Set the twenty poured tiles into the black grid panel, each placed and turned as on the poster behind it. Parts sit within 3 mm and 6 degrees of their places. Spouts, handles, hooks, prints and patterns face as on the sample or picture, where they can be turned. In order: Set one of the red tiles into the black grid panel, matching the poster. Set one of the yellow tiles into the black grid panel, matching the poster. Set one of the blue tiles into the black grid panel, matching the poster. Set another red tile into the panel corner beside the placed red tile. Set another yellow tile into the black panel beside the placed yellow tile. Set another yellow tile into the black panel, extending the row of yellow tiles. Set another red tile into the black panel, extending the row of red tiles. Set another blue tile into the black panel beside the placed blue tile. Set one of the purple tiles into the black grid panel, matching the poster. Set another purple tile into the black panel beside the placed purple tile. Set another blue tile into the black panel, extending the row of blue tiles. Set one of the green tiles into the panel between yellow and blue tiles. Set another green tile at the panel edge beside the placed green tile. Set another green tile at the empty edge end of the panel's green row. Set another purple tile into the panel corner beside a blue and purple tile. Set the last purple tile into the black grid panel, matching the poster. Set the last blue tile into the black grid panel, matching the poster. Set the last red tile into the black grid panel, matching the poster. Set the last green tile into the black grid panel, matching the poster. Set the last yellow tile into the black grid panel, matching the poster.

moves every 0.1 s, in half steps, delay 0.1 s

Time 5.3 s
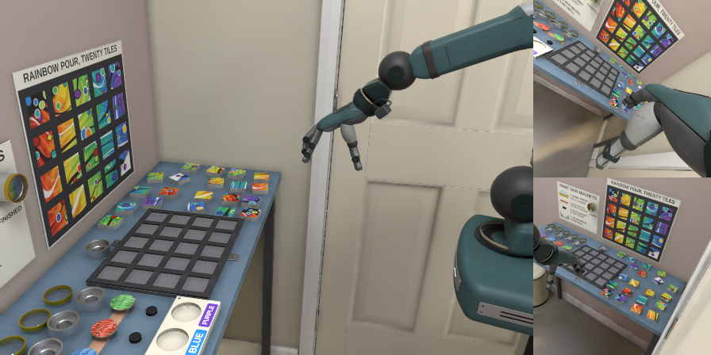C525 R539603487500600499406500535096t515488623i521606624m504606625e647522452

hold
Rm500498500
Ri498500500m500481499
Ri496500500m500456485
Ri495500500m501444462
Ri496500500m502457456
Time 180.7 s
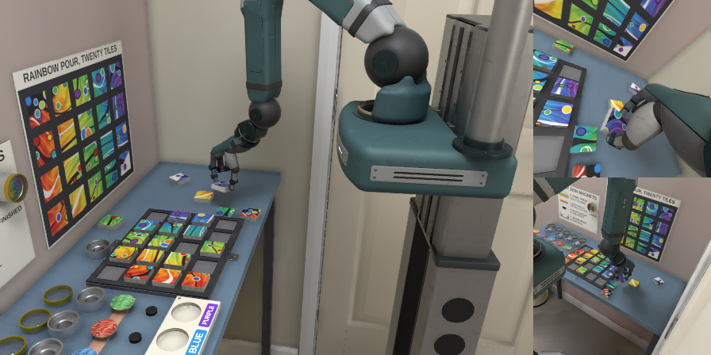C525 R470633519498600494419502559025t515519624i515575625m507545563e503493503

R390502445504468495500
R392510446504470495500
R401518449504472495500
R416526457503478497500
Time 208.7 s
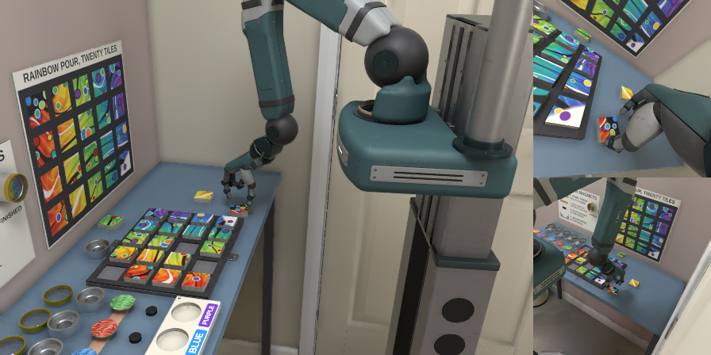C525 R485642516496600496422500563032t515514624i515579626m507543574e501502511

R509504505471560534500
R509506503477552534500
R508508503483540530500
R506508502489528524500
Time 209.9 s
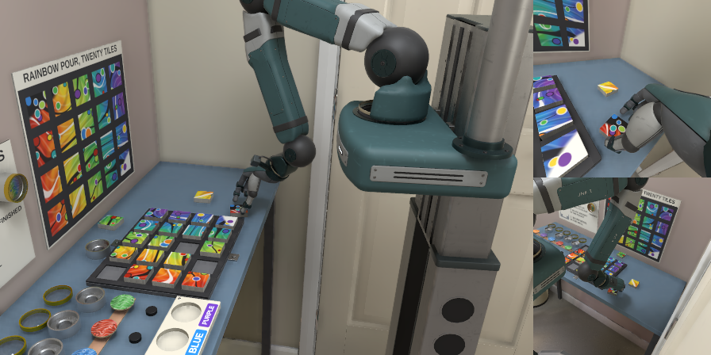C525 R486647517456588484465500594034t515513624i515581626m507543574e498518518

R501512498
hold
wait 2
Rt500506500i500495500
hold
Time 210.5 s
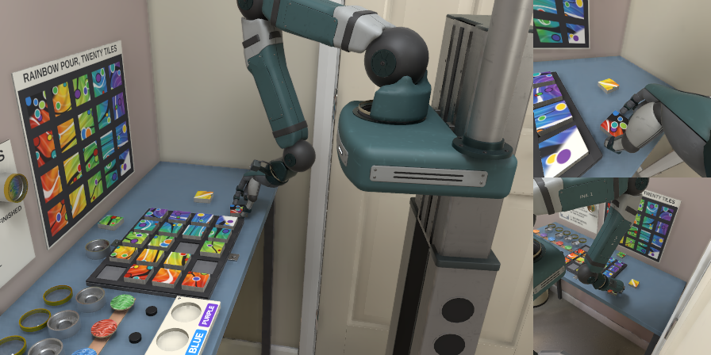C525 R486649517456588483465500594034t515513624i515581626m507543574e497522519

Ri500495500
Rt500504500i500495500
Rt500501500i500497500
Rt501506499i501493499m500500498
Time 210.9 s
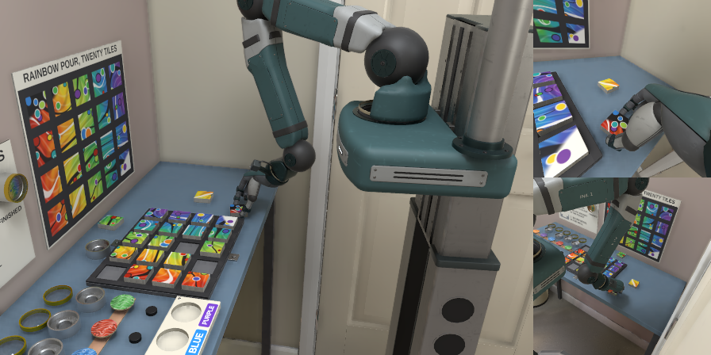C525 R486649517456588483465500594027t515517624i515576626m507543574e497522519

Rt501510498i501490498m500500497
Rm500500497
R500500500502494494500t501511498i501489498m500500497
R497498501508484484500t501511499m500500497
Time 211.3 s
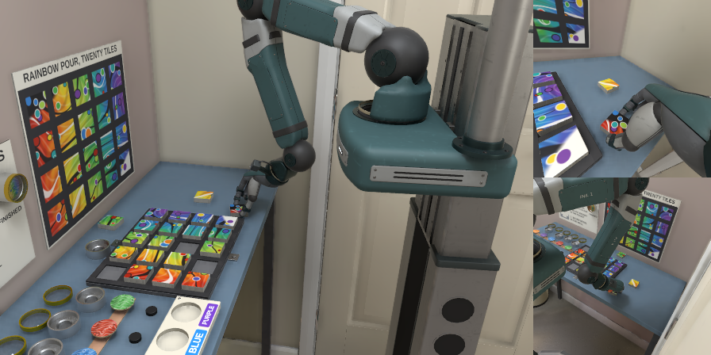C525 R486649516456588483465500594026t515518624i515575625m507543571e497522519

R494496500513470475500m500500497
R492498499518458468500m500500497
R491498497523452466500
R492498497524448468500m500500497
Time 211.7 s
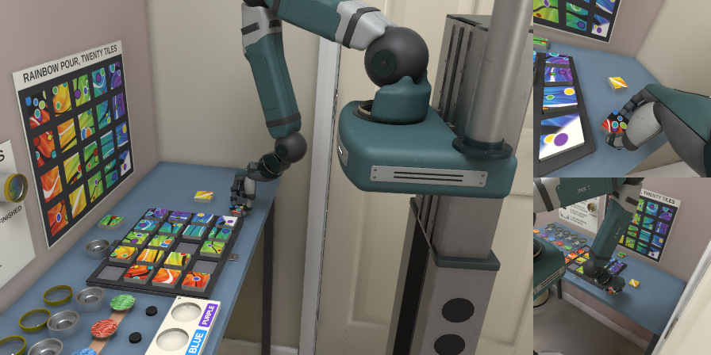C525 R486649517479597486443499582025t515518624i515574625m507543568e498515517

R493498495524450475500
R495498496522458480500m500500497
R497490497515472488500
R499474497
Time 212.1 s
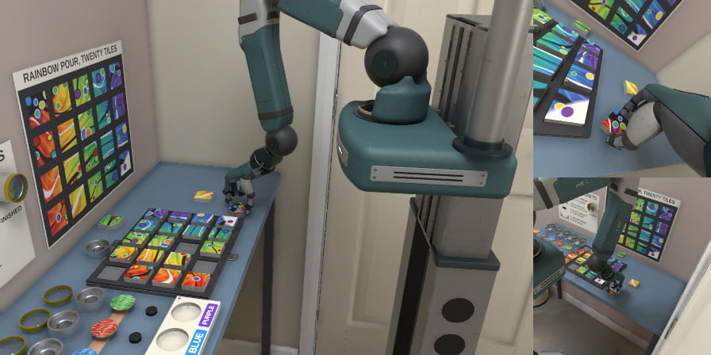C525 R485648516499600499418500558025t515518624i515574625m507543565e498509513

R495462492501496498500m500501499
R484456479498492499500
R464456457497486501500
R445462433496480501500
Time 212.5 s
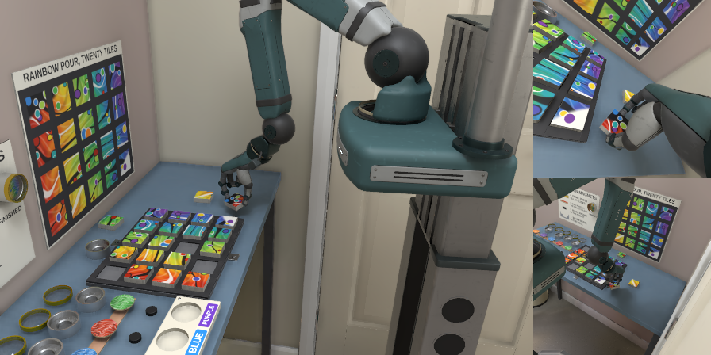C525 R483640513500600500415500552025t515518624i515574625m507544563e500501508

R432470418496474501500
R425478409496472501500
R422484404494474500500
R421488401494476500500
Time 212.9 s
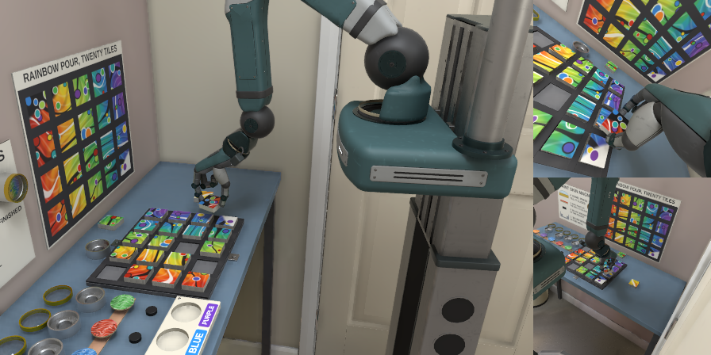C525 R466634494501600497406502533025t515518624i515574625m507544563e497492489

R421494401494476500500
R422498399494478500500
R422500399494480500500
R421504401496482501500
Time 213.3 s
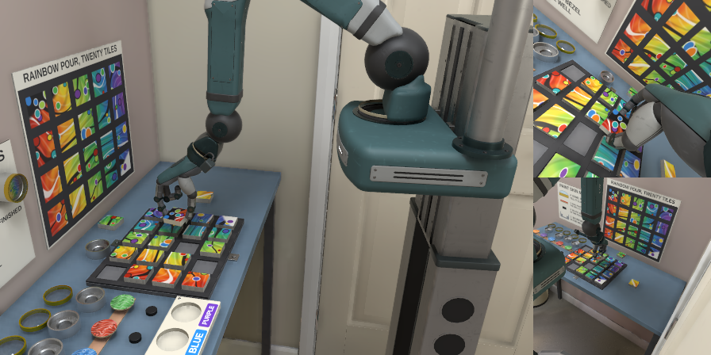C525 R451633476502600493402503519025t515518624i515574625m507544563e494492477

R423510402496484501500
R423514402494486498500
R430518411496488499500
R439522422496490501500
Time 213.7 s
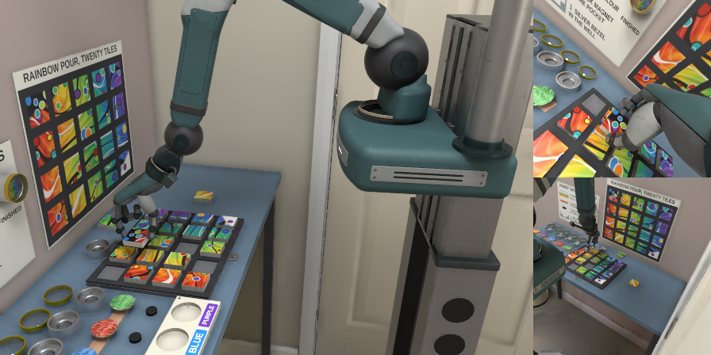C525 R434635455505599490400505507025t515518624i515574625m507544563e490497465

R455528441497494501500
R471530462497496501500
R484524479
hold
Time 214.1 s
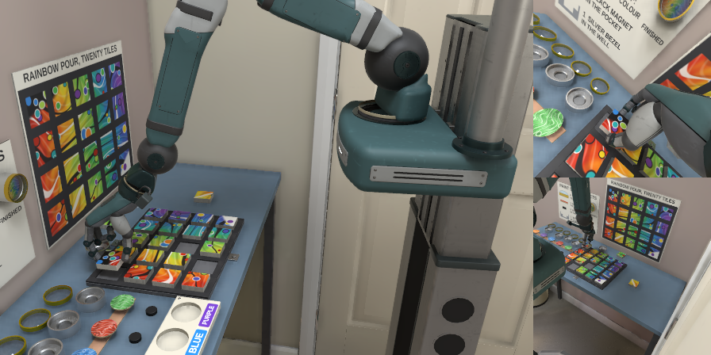C525 R425642444505599489400505502025t515518624i515574625m507544563e486507458

R500502500500500500500
Rt499510498m500501499
R500500500
R502506501500498500500
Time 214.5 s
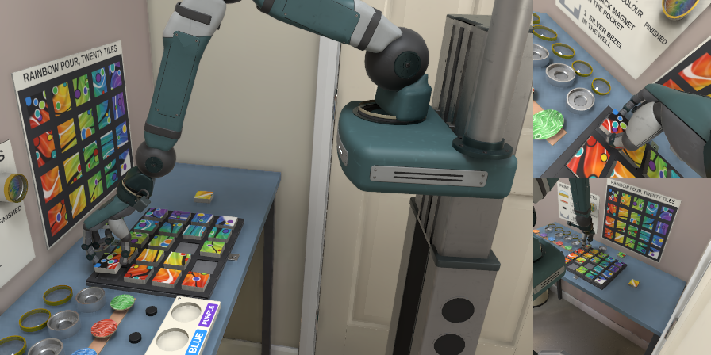C525 R425642444505599489400505502026t514519624i515574625m507545563e486508458

R504514501502496501500
R501518503502496501500
R499516502
R500510500t502510499
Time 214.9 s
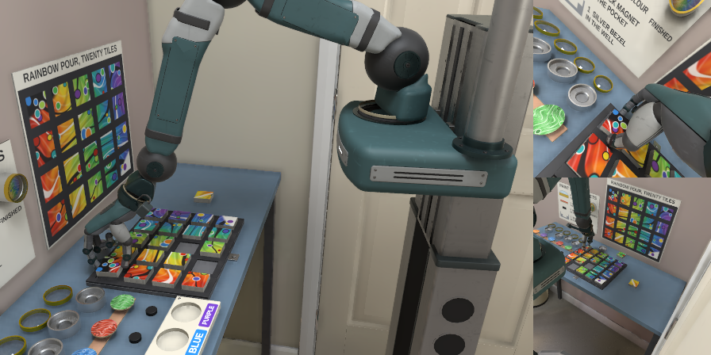C525 R425645444505599490400505500026t514519624i515574625m507545562e485509458

R501504498
R499502497
R497502497
R497502497501498504500
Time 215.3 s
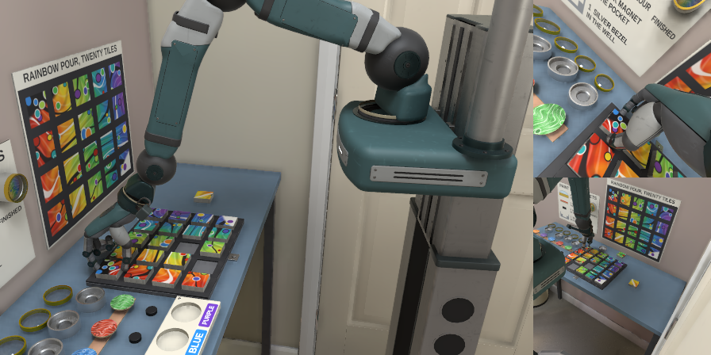C525 R425646444505599490400505500026t514518624i515574625m507545562e484511457

R500504500499498508500
R502502501499500508500
R502502501
R500502500499500502500
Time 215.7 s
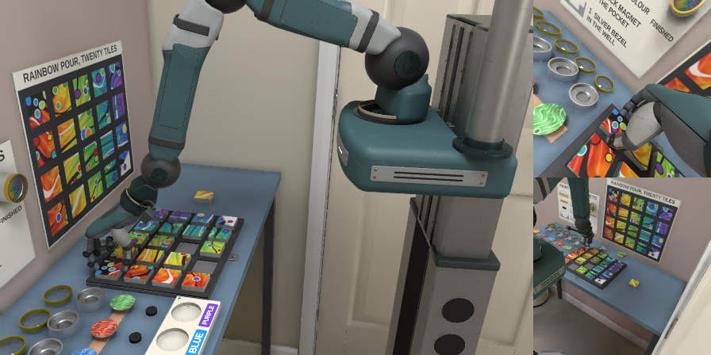C525 R425646444501599490400500499026t515518624i515574625m507545562e484512457

hold
hold
R500500500t500506499i500495499
R498498499t501500500i500499500
Rt500498500i500502500
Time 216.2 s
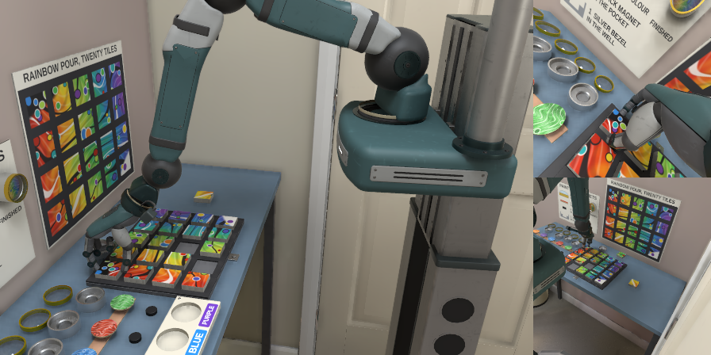C525 R425646444500599490400500499027t515518624i515574625m507545562e484512457

Rt500497500i500503500
hold
hold
hold
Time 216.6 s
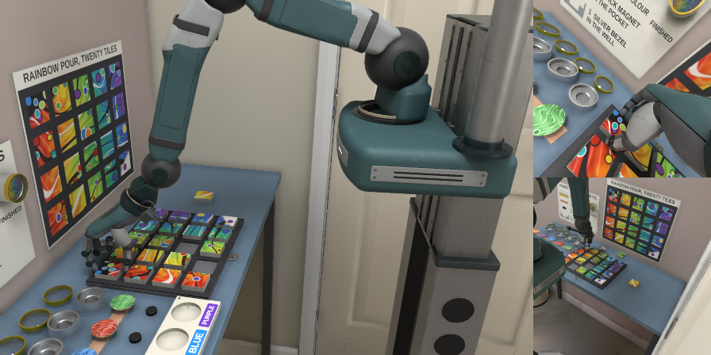C525 R425646444500599490400500499031t515515624i515577625m507545562e484512457

hold
Rt500499500
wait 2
R502496501
R502488501
R500478500
R499470504500502500500
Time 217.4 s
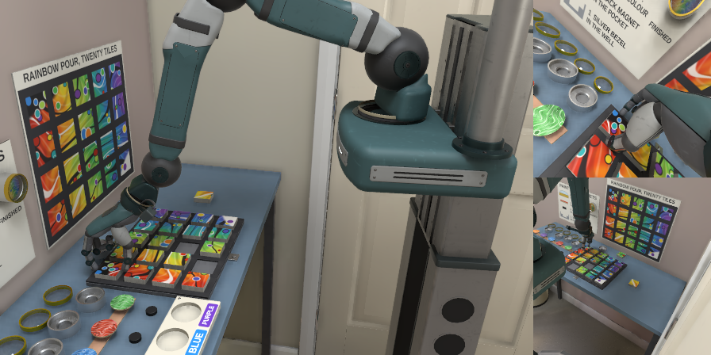C525 R425645444500599490400500499031t515515624i515577625m507545562e484511457

R495460519498508499500t500501500i500501500m500499504
R488454540494516500500m500498507
R479460571489528500500m500498508
R470470600487538502500m500499507
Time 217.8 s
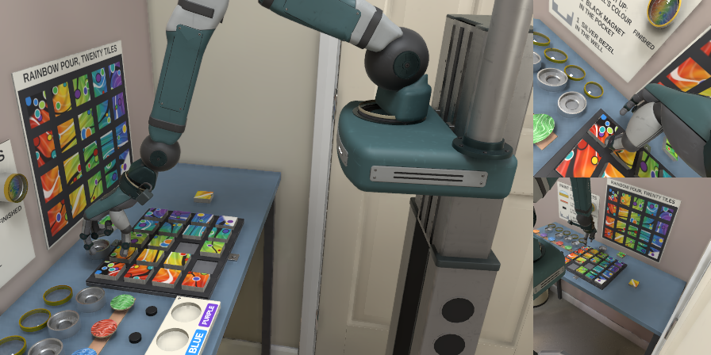C525 R423637448499599488400500505031t515514624i515578625m507544566e487504460

R464482617484544503500m500500505
R464494623483546505500
R464508623483546507500
R467518620484544509500m500501501
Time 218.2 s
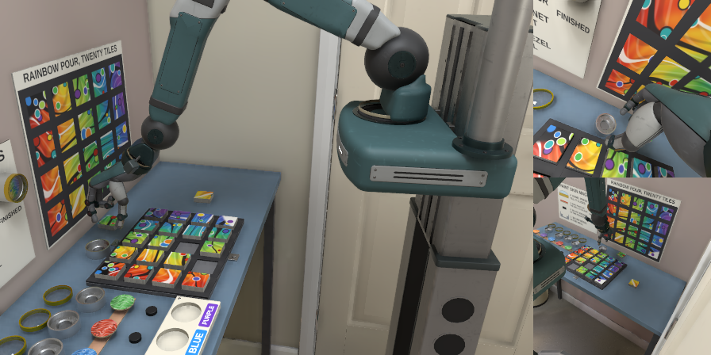C525 R416632470492597477407500536030t515515624i515578625m507543573e487503473

R471528609486536510500
R476536589490530509500
R484542560494520506500
R492540533497510503500
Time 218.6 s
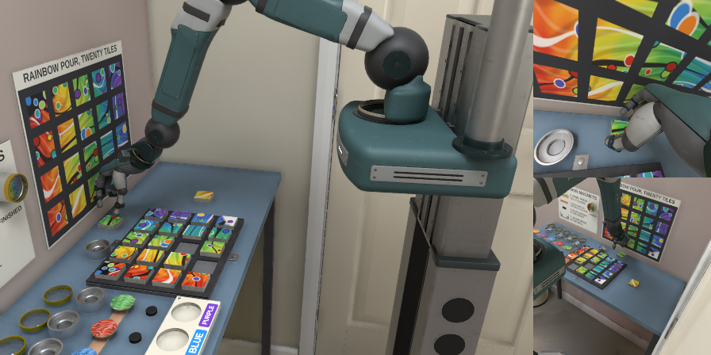C525 R409638492478593471421500561031t515515624i515578625m507544574e485511485

R498524516
hold
hold
hold
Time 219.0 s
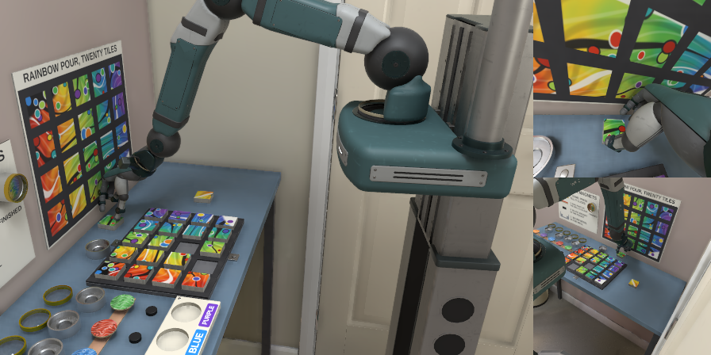C525 R408643497476593471423500564031t515515624i515578625m507544574e483517487

R500512500t500496500i500505500
R500524500
R500526500
R500520500
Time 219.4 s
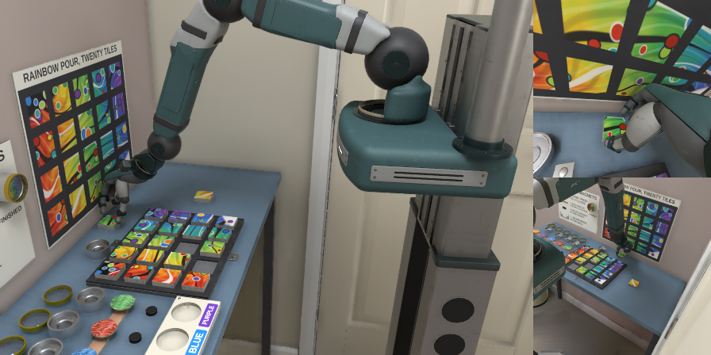C525 R408646497476593471423500564035t515513624i515581625m507544574e483519487

R502512501
hold
R500500500
hold
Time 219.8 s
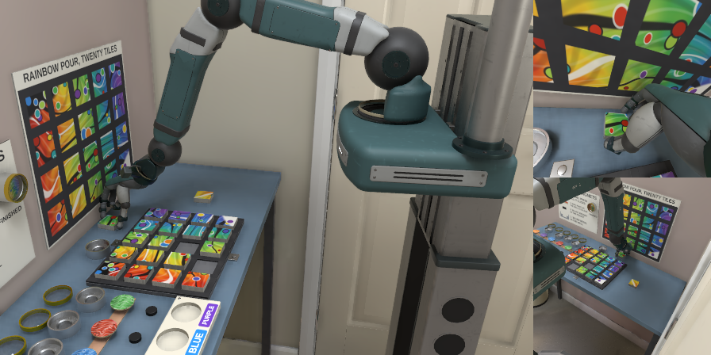C525 R408649497476593471423500564037t515511624i515583625m507544574e482522488

Rt500506500i500495500
hold
Ri500495500
Rt500504500i500495500
Rt500501500i500498500
Rt501505500i501495500m500500499
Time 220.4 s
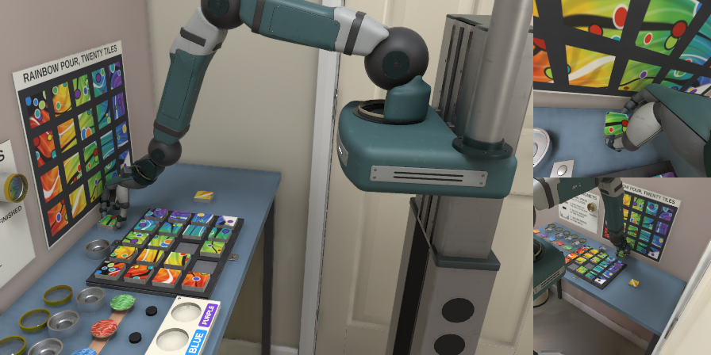C525 R408649497476593471423500564029t515516625i515578625m507544574e482522487

Rt501509499i501492499m500500497
Rt501510498i502491499
Rt500511498i501489499m500500497
R507498498506492496500t500511498m500500497
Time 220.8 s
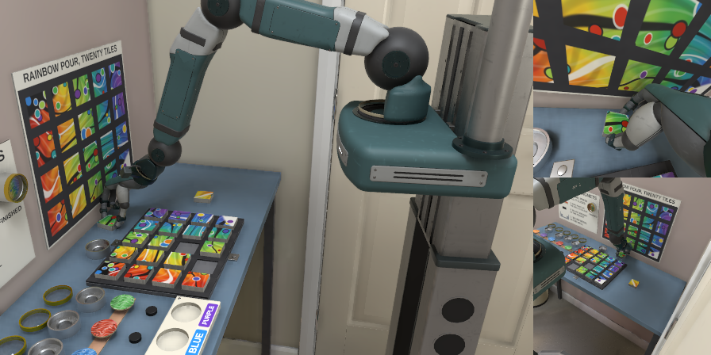C525 R408649497476593471423500564027t515518624i515576625m507544572e482522487

R512498496512484491500m500500497
R510498495514480490500m500500497
R503496497514480490500i501489498m500500497
R501482498508488495500
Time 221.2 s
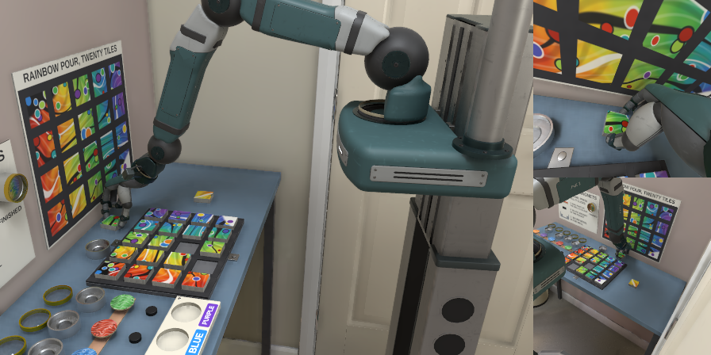C525 R410649496483595476418500557026t515518624i515576626m507544568e482520487

R503466497m500500497
R513452492500498500500
R531446484m500500497
R561452467502494501500
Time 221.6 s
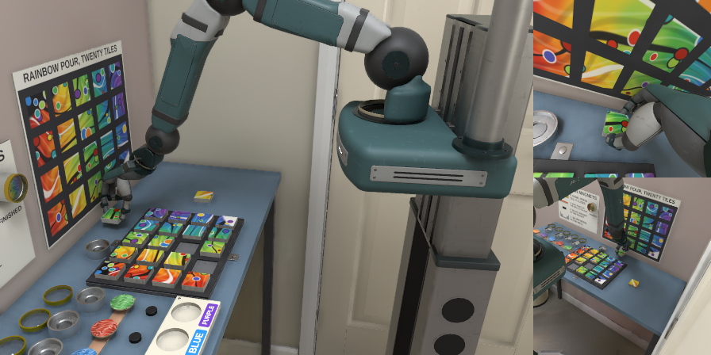C525 R412642496487597479414500552026t515518624i515576625m507544565e484514486

R588460451502492501500
R604474442501490503500
R610488438501490503500
R612500437501488503500
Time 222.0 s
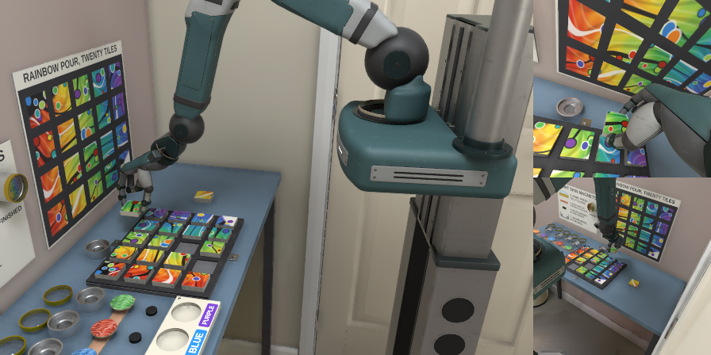C525 R429633486486597479412498547026t515518624i515576625m507544563e490500482

R608510437502486501500
R596522446502488501500
R578532454500490500500
R552536468500492500500
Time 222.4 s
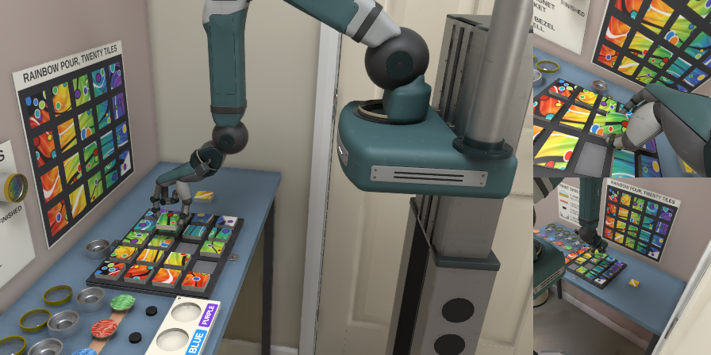C525 R454636473486597480408495538026t515518624i515576625m507544563e489500475

R528536481
R512522491500498500500
R503508497
R501500498
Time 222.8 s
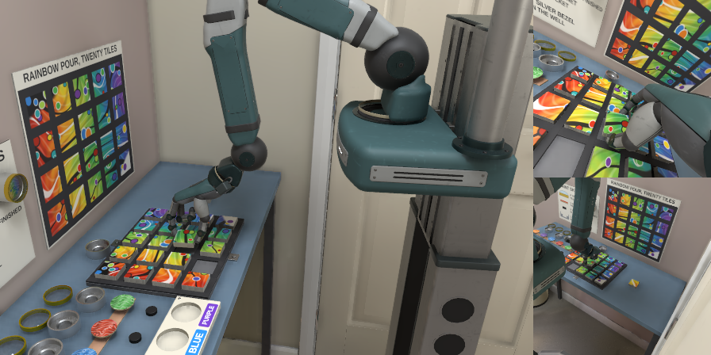C525 R460642469487597479407495535026t515518624i515576625m507544563e486505474

hold
hold
hold
R501510503490512503500
R502518505483520507500
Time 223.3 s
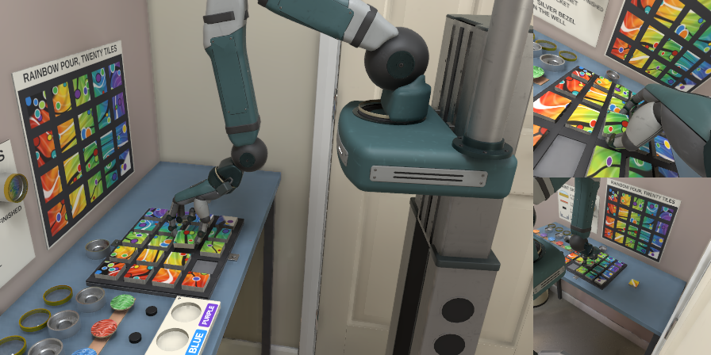C525 R460642469487597479406495535026t515518624i515576625m507544563e486505474

R501518504487514506500
R499514502
R503508499
R503504499
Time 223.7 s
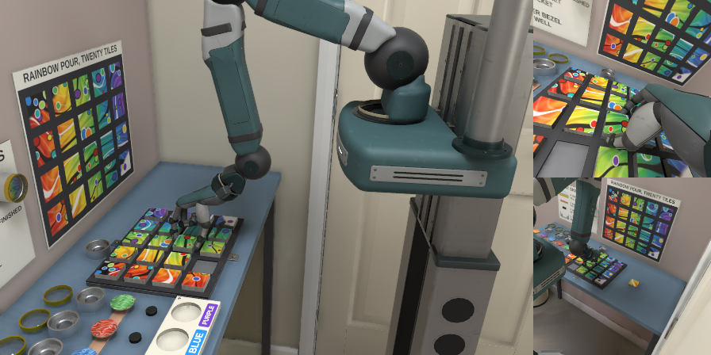C525 R460645469481594473411495545026t515518624i515576625m507544563e484511475

R503502497
R501502496501498498500
R501504498500500494500
R498504499500500489500
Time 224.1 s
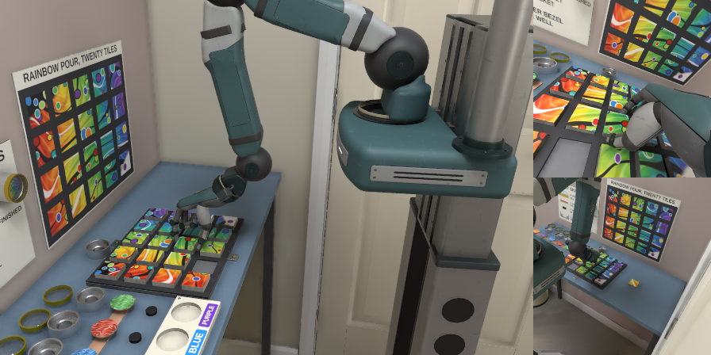C525 R460646469482595473410496544026t515519624i515576625m507544563e484511474

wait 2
R500502500
hold
Rt500507499i501491499m500501500
R497502501t500502500i500497500
R497500501t500499500i500501500m500499500
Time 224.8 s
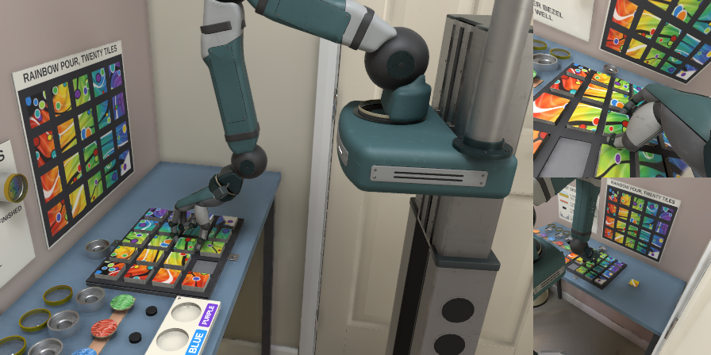C525 R460646469486595473410500544026t515519624i515576625m507544563e484510474

R497500501m500499500
hold
hold
hold
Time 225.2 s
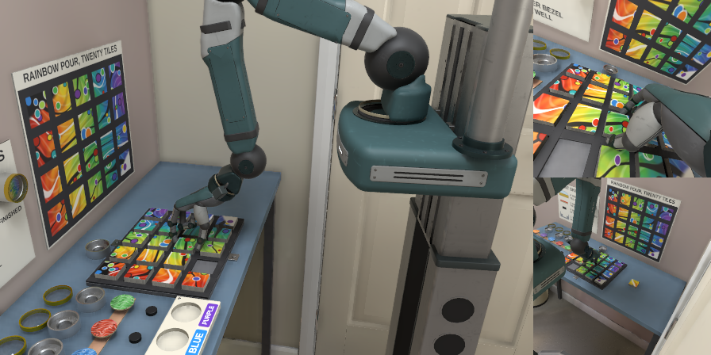C525 R460646469486595473410500544029t515517624i515578625m507544563e484510474

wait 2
R500496500
R500490500
R500480500
R501470504500502500500t501502500
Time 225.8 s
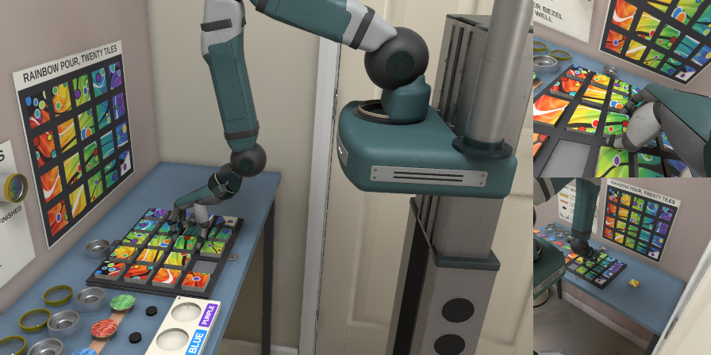C525 R460645469486595473410500544029t515517624i515578625m507544563e485509474

R499460519497508501500
R501456539495518502500t500499500m500500505
R502462571492530505500m500500506
R504472599489542507500m500501507
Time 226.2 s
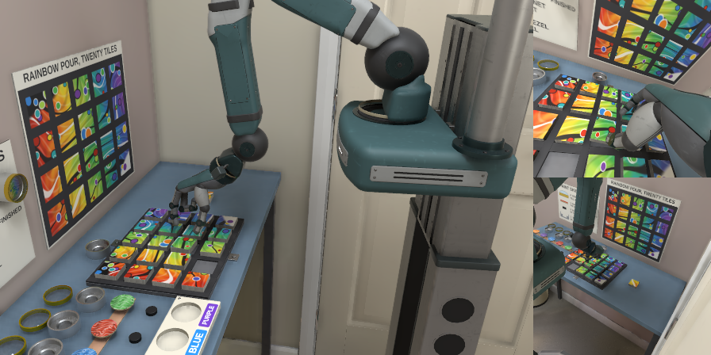C525 R460636475482594472415500552027t515518624i515577625m507544565e489501477

R505482615488548510500m499500506
R505490621487550512500m499500505
R506498624488548515500
R506506624490548516500m500500502
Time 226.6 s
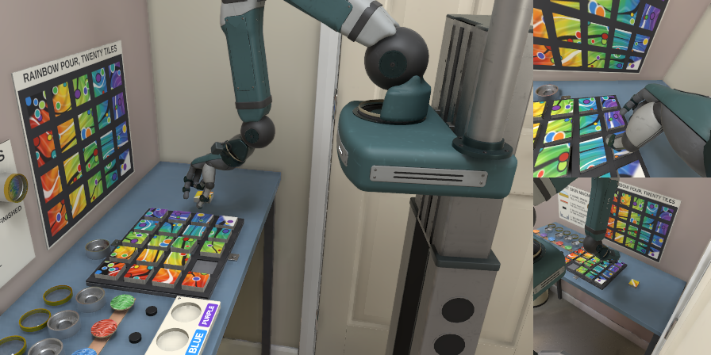C525 R460632499465589472438500579029t515517624i515577625m506544573e494499492

R506514624491546518500
R508522620491542518500
R506530606494536517500
R507536587496528516500
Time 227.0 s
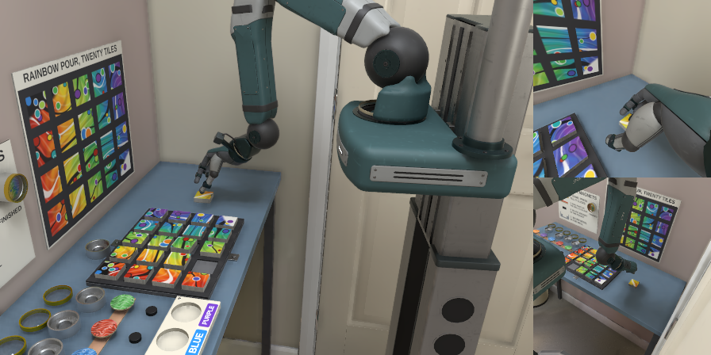C525 R460636526444581481469501595029t515517624i515577625m506544574e498508512

R506540560498518510500
R505538534500510506500
R503524516
R502508507500502500500
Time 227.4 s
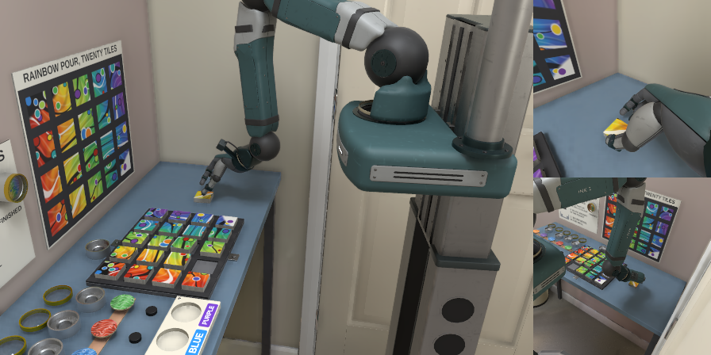C525 R461643535438577486478500598029t515517624i515577625m506544574e498516517

hold
hold
R502512501t500496500i500503500
R502524501
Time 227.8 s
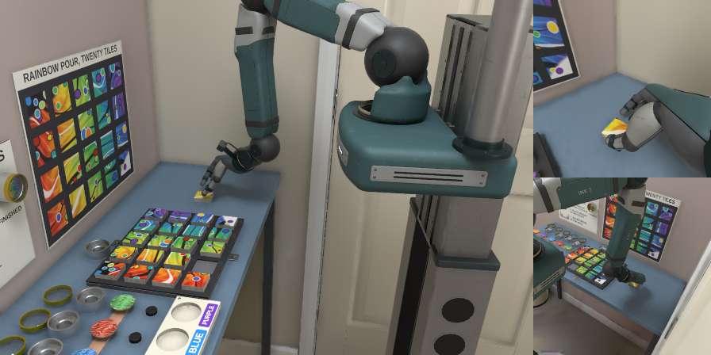C525 R461644535438577486479500598029t515517624i515577625m506544574e498517518

R500526500i500503500
R500520500
R500512500
hold
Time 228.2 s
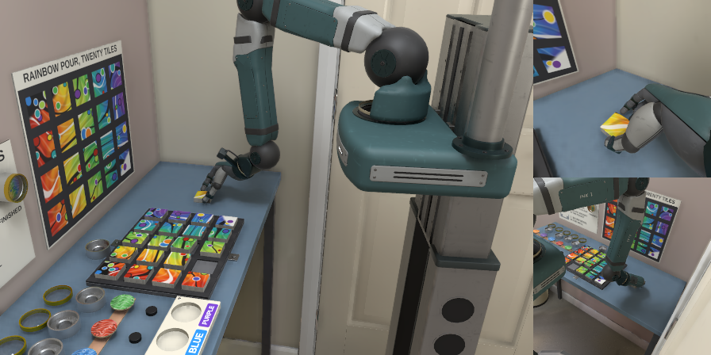C525 R461649535438577486479500598034t515513624i515580625m506544574e497522519

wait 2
Rt500506500i500495500
hold
Ri500495500
Rt500499500i500499500
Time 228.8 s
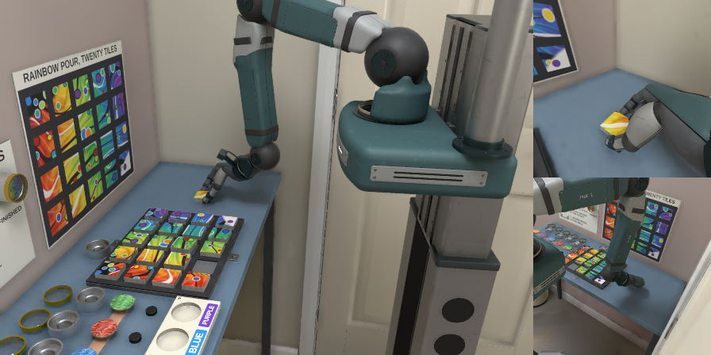C525 R461649535438577486479500598029t515516624i515578625m506544574e497522519

Rt501503500i501496500
Rt501507499i501492499m500500497
Rt501511499i501490499
Rm500500497
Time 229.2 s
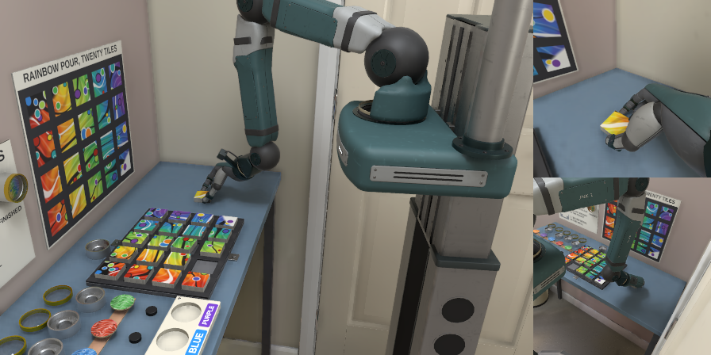C525 R461649535438577486479500598028t515517624i515576625m506544574e497522519

R498498499503494492500t501511499i501489499m500500497
R496496501506484479500i501489498m500500497
R494496500512472466500m500500497
R491496501518462457500m500500497
